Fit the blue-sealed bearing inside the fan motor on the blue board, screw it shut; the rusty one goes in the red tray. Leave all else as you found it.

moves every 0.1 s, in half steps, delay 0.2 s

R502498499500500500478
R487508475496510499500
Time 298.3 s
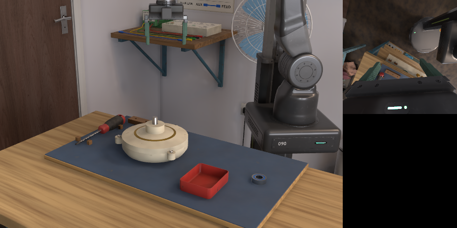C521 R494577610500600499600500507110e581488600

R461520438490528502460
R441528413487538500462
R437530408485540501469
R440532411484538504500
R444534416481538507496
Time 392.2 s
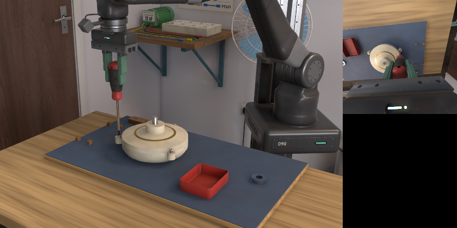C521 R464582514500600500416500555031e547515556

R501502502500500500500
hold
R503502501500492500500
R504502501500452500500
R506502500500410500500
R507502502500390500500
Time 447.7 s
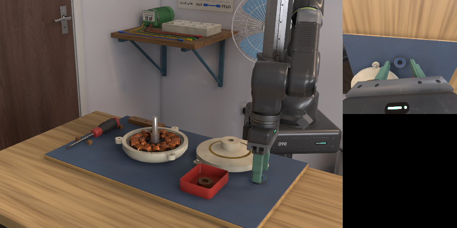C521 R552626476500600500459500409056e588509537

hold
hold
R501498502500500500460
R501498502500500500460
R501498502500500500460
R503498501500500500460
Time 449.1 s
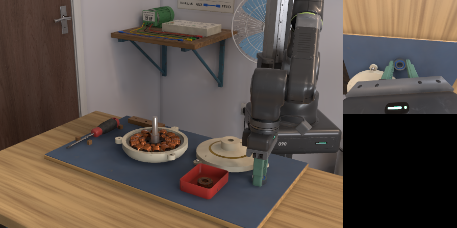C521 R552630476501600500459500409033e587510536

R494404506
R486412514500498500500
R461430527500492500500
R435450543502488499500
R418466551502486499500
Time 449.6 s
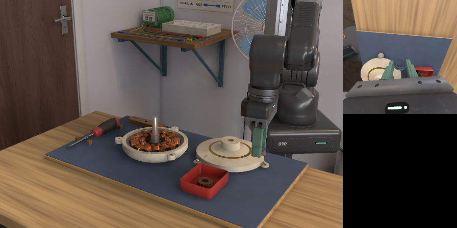C521 R550610477500600499461500408033e589503545

R411476553501486502500
R410482556501486502500
R412482557500486500500
R412482557500484500500
R412482557501484502500
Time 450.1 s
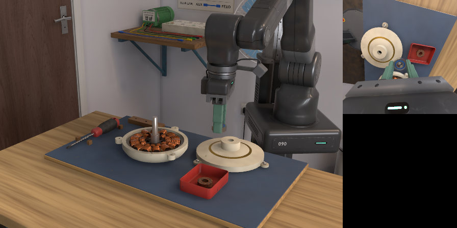C521 R526602491501600500473500404033e581501553

R412482557501486502500
R411480555500486500500
R411482555500486500500
R415486554501486502500
R438508541501488502500
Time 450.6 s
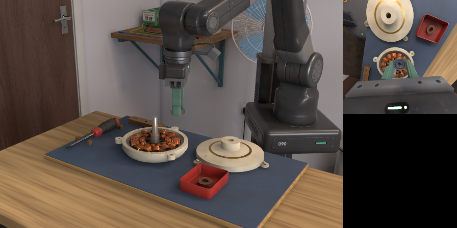C521 R501598507501600500488500401033e570502558

R465530526
R485530512
R497516503500498500500
R503506501
hold
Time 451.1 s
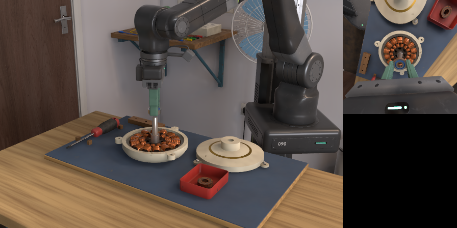C521 R489602514500600500495500400033e561505559

R503500501
hold
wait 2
R503502501
R503506501
R503508501
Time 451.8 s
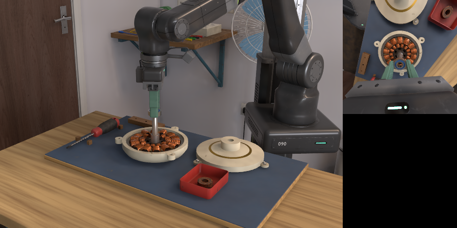C521 R489603514501600500495500400033e561506559

R503510501
R503512501
R501512502
R501506502
hold
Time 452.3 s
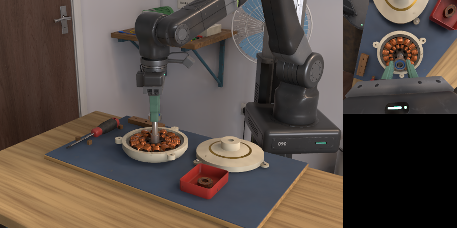C521 R489606514501600500495500400033e560506558

hold
R503510501
R503524501
R503532501
R503530501
R501524502
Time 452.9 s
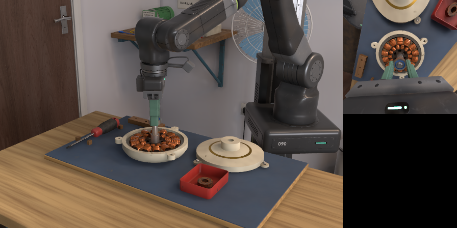C521 R489610514501600500495500400033e559507557

R501520502
R503516501
R503512501
hold
hold
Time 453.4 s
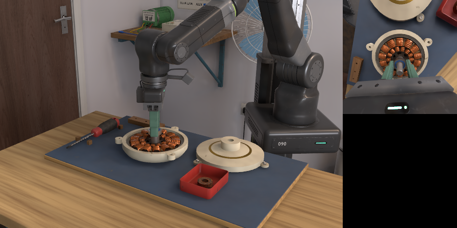C521 R489617514501600500495500400033e557510555

R503504501500500500519
hold
hold
hold
hold
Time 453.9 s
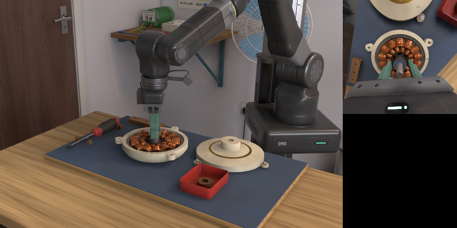C521 R489618514501600500495500400052e557510555

hold
R501482502
R501456502
R501438502
R503432501
R519438500500496500503
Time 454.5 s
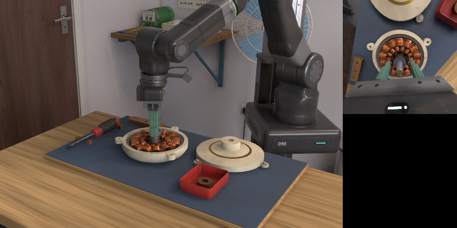C521 R489615514500600500495500400052e558508556

R547444494500488500500
R575462490500478500507
R596486489500470500500
R606502487500468500504
R610506486500468500500
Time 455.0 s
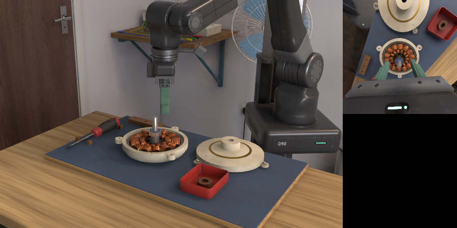C521 R498599513500600500504500400059e567501561

R610506486500468500505
R608506487500468500500
R595514487499470498500
R575528490501476497500
R549532495502486499500
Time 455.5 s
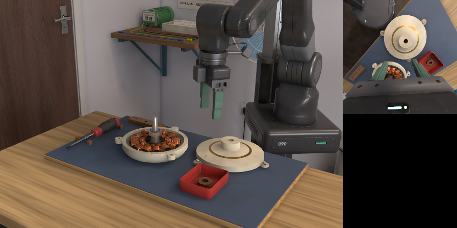C521 R528600508499600500534500406068e584494566

R523522498500494500500
R504512501497498499503
R501506502
R501502502500502500500
hold
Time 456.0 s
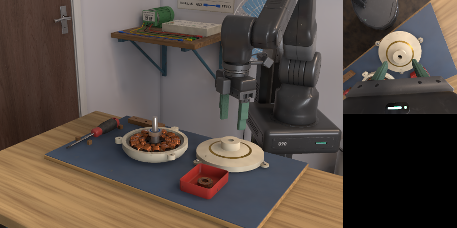C521 R539606507500600500546500411068e587494564

R501498502500500500500
hold
hold
hold
R503500501
